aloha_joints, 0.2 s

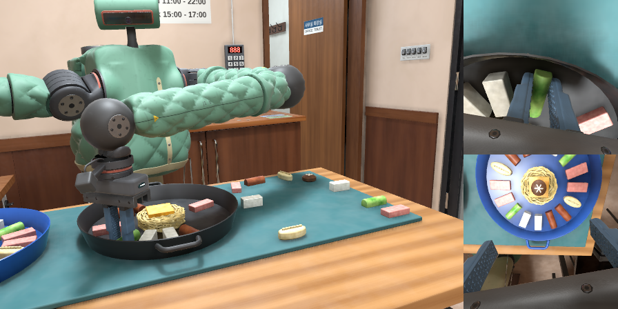R joints 152 87 -126 118 -75 111 -147, 535 -569 290, 0 0 -100, 0 -100 0, 110. L joints 91 -3 -94 81 91 -86 24, 715 -316 32, 0 0 -100, -86 -51 0, 19. Torso joints 575. Base. Camera 1332 -498 313, -80 56 -22, 58 81 -5
[1.583, -0.046, -1.635, 1.406, 1.585, -1.500, 0.417, 0.17, 2.659, 1.518, -2.206, 2.057, -1.313, 1.941, -2.573, 1.00, 0.575, 0.000, 0.000, 0.000]

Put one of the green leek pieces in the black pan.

[1.581, -0.046, -1.638, 1.405, 1.586, -1.499, 0.416, 0.31, 2.659, 1.518, -2.206, 2.057, -1.313, 1.941, -2.573, 1.00, 0.575, 0.000, 0.000, 0.000]
